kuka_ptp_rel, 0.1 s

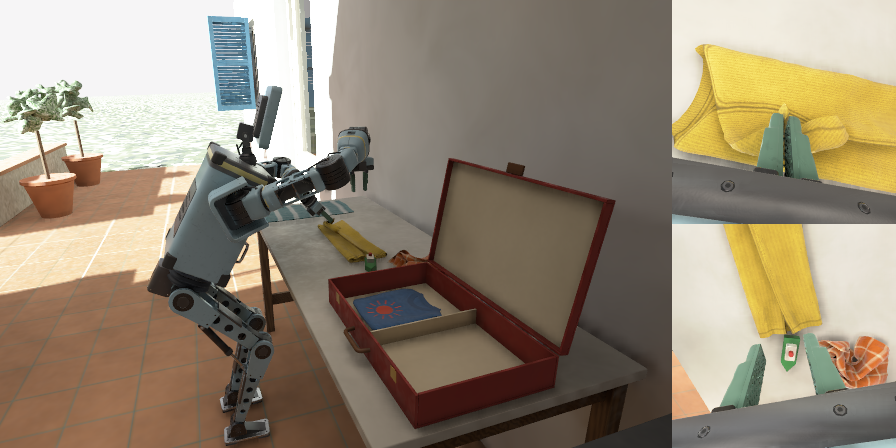R joints 142 25 -88 80 107 -105 -32, 548 -132 1077, 0 -1 -100, 100 -1 0, 39. L joints 122 40 -103 132 40 -84 98, 503 138 874, 67 -1 -74, -1 -100 0, 4. Torso joints 353. Base. Camera -64 -1702 1480, 29 90 -31, 95 -32 -3

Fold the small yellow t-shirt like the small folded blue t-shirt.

L: PTP_REL {A1 0.72, A2 -0.09, A3 0.82, A4 -0.78, A5 1.86, A6 0.08, A7 -1.19}
L: GRIP(6.2)
